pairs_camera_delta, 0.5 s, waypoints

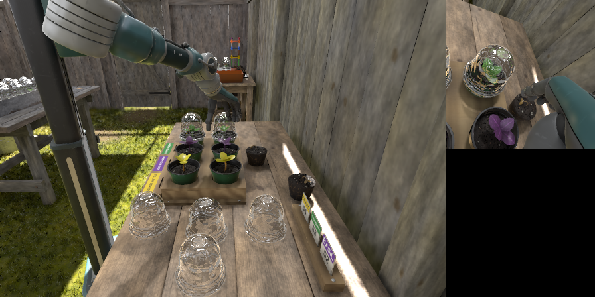R -7 -88 845, 1 90 45, 62 -35 70, 96, tips 15 -16 120, 21 105 124, 4 107 125, -12 107 121, -27 102 104. Base. Camera 470, -1 -90 -43

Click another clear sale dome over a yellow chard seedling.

position x=+1 y=+10 z=-1 rotation rx=-0.5 ry=+0.6 rz=+0.2 thumb thumb_x=+0 thumb_y=+3 thumb_z=+2 index index_x=+0 index_y=+1 index_z=+0 middle middle_x=+0 middle_y=-1 middle_z=+0 ring ring_x=+0 ring_y=+0 ring_z=+0 little little_x=-1 little_y=+3 little_z=-2 | base forward=+0 left=+0 turn_left=+0.0
